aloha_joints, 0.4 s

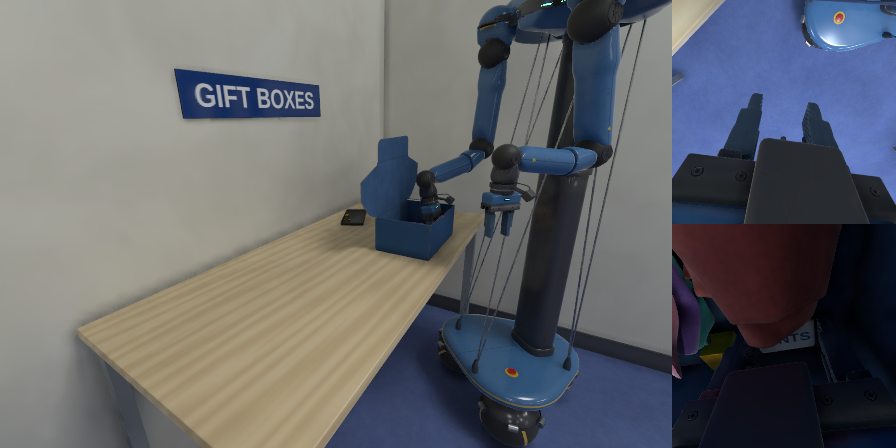R joints -19 -3 81 12 -85 59, 343 -75 24, -18 16 -97, -67 -74 0, 67. L joints 8 -21 118 0 -98 -97, 304 248 136, 0 0 -100, -100 -3 0, 44. Torso joints 842. Base. Camera 898 1068 471, -12 -94 -31, -99 14 -4
[0.146, -0.358, 2.064, 0.001, -1.709, -1.685, 0.47, -0.332, -0.057, 1.422, 0.212, -1.483, 1.031, 0.71, 0.842, 0.000, 0.000, 0.000]

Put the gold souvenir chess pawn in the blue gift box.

[0.146, -0.358, 2.064, 0.001, -1.709, -1.685, 0.47, -0.340, -0.093, 1.609, 0.188, -1.617, 1.069, 0.71, 0.842, 0.000, 0.000, 0.000]
